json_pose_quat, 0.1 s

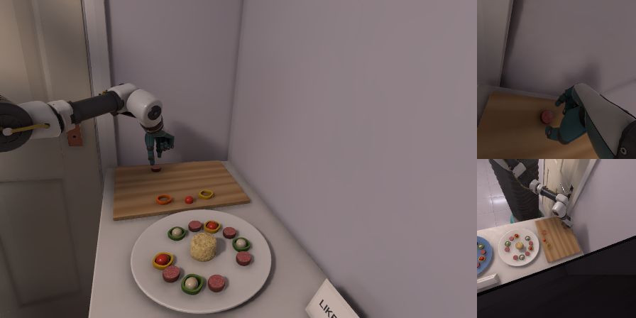R 652 -77 63, 0 0 -100, 84 54 0, 30, tips 15 16 124, 15 78 125, 6 44 74, -10 40 66, -21 39 59. Base. Camera 157 -765 432, 75 53 -39, 61 -79 11
{"arm": {"position": [0.652, -0.077, 0.063], "rotation": [0.002, -0.481, -0.877, 0.001], "gripper": 0.030, "thumb": [0.015, 0.016, 0.124], "index": [0.015, 0.078, 0.125], "middle": [0.006, 0.044, 0.074], "ring": [-0.010, 0.040, 0.066], "little": [-0.021, 0.039, 0.059]}, "base": [0.000, 0.000, 0.000]}

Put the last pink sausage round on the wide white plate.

{"arm": {"position": [0.652, -0.076, 0.059], "middle": [0.006, 0.043, 0.074], "ring": [-0.010, 0.040, 0.065], "little": [-0.022, 0.040, 0.059]}}
